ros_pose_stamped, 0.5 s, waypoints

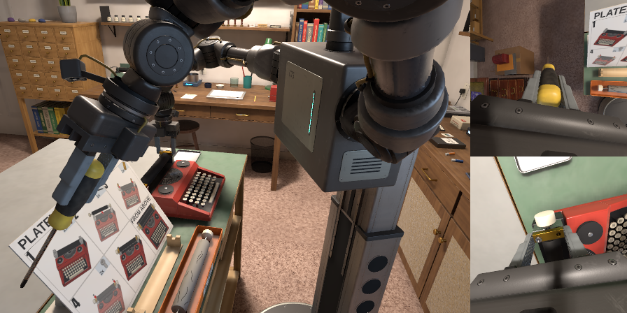R 468 -495 925, 0 1 -100, -94 34 0, 51. L 565 320 1246, 56 15 -82, -48 -74 -47, 29. Base. Camera 437 704 1472, -19 -88 -44, -98 20 2
right_pose: {position: {x: 0.4681, y: -0.4949, z: 0.9249}, orientation: {x: -0.572, y: 0.820, z: 0.003, w: 0.001}}
right_gripper: {position: 0.0514}
left_pose: {position: {x: 0.5647, y: 0.3201, z: 1.2457}, orientation: {x: -0.899, y: 0.316, z: -0.251, w: 0.172}}
left_gripper: {position: 0.0288}
base: {forward: 0.0000, left: 0.0000, turn_left: 0.000}

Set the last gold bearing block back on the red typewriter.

right_pose: {position: {x: 0.4677, y: -0.4956, z: 0.9211}, orientation: {x: -0.573, y: 0.820, z: 0.002, w: 0.001}}
right_gripper: {position: 0.0684}
left_pose: {position: {x: 0.5643, y: 0.3204, z: 1.2460}, orientation: {x: -0.899, y: 0.316, z: -0.251, w: 0.172}}
left_gripper: {position: 0.0000}
